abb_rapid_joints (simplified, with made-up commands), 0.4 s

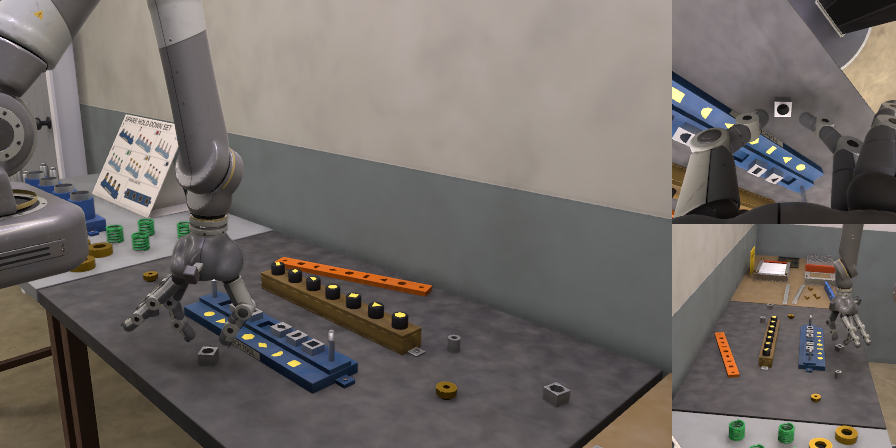R joints -7 34 -24 144 62 20 147, 341 -72 908, -4 6 -100, -61 79 7, 42, tips 0 -33 176, 30 123 159, 0 32 178, -30 125 157. Torso joints 879. Camera -182 -915 1382, 67 69 -29, 71 -70 0
MoveAbsJ [-6.7,34.5,-24.0,144.0,61.6,20.5,147.2], v10, fine, tool0;
g_MoveTo 41.6;
Set_thumb [0.0,-33.4,175.7];
Set_index [30.3,122.7,158.8];
Set_middle [0.0,31.5,177.7];
Set_ring [-30.3,124.6,156.8];
Set_torso [878.8];

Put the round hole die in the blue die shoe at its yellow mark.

MoveAbsJ [-4.4,35.8,-21.5,143.7,65.2,18.8,144.3], v30, fine, tool0;
g_MoveTo 41.8;
Set_thumb [0.0,-33.5,175.6];
Set_index [30.3,125.4,156.5];
Set_middle [0.0,31.6,177.6];
Set_ring [-30.3,124.7,157.2];
